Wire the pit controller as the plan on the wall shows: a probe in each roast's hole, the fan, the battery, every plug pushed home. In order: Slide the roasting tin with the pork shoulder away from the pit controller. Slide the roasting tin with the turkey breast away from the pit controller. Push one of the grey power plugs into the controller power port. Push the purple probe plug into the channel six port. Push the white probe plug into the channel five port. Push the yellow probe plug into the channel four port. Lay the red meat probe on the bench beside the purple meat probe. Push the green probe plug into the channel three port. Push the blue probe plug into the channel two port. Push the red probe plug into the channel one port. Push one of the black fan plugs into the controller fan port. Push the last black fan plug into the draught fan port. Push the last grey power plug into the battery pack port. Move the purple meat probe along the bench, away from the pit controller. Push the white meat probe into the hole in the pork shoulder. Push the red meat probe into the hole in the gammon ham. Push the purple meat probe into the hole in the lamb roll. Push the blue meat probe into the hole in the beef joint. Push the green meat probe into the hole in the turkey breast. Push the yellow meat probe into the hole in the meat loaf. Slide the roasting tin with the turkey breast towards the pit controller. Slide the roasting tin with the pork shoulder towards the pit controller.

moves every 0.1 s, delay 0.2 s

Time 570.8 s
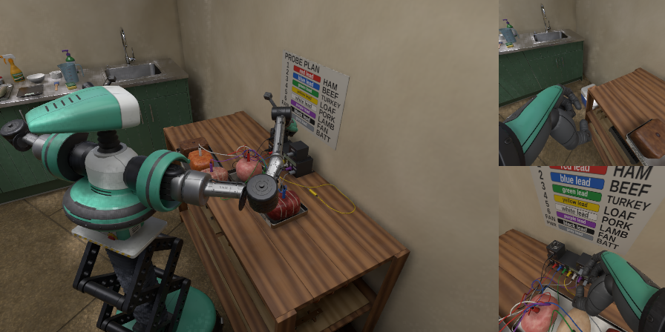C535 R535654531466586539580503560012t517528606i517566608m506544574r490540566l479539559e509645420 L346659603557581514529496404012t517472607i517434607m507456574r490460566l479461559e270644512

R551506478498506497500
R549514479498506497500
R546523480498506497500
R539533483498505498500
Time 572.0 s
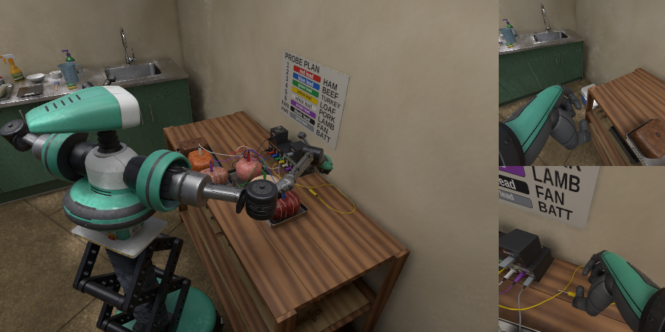C535 R570697516482591537591501542012t517528606i517566608m506544574r490540566l479539559e508648417 L346659603557581514529496404012t517472607i517434607m507456574r490460566l479461559e270644512

R500546499
R500535500
R500526500e501504506
R500514500
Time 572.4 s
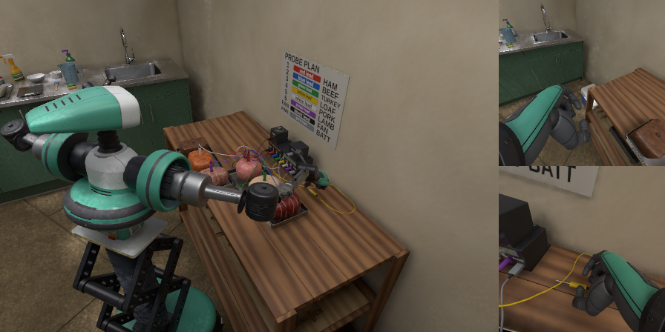C535 R570716516484591537592501539012t517528606i517566608m506544574r490540566l479539559e509652419 L346659603557581514529496404012t517472607i517434607m507456574r490460566l479461559e270644512

R500504500
hold
hold
R505507498500495500500
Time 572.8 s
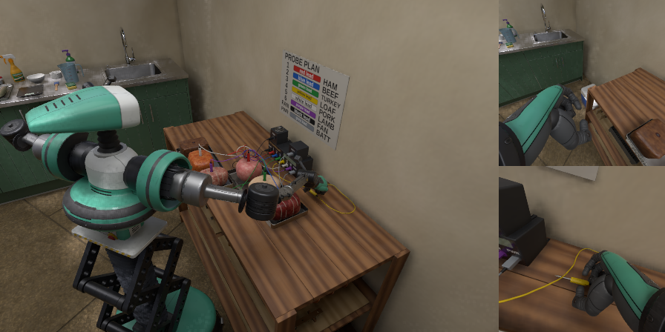C535 R570720516484591537592500539012t517528606i517566608m506544574r490540566l479539559e509652420 L346659603557581514529496404012t517472607i517434607m507456574r490460566l479461559e270644512

R510514497500491500500
R511517497500492499500
R508515499501494499500
R504514499
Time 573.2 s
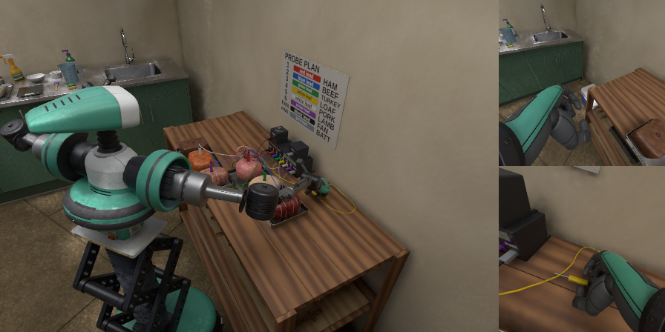C535 R573724515481591536588500547012t517528606i517566608m506544574r490540566l479539559e509654423 L346659603557581514529496404012t517472607i517434607m507456574r490460566l479461559e270644512

R502511499500499500500
hold
hold
R500502500t500500501
